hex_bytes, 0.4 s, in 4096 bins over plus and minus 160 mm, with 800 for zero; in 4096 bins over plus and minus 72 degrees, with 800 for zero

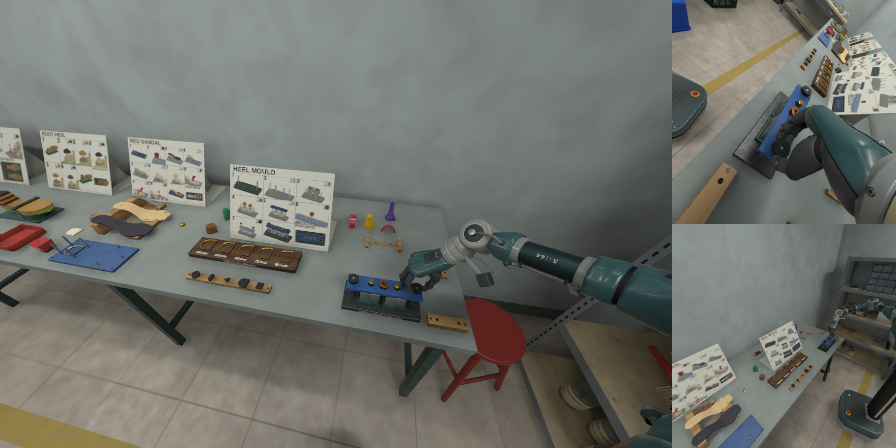R 231 561 364, 1 100 -1, -100 1 9, 24, tips 15 26 124, 24 64 125, 6 65 125, -10 43 56, -22 42 51. Base. Camera 667, 0 66 75, 100 0 0

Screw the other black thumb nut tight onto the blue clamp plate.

7FF7F88087F67FC6C5B0E7F979C80F80E85A81080084B810800800800800800800800800800
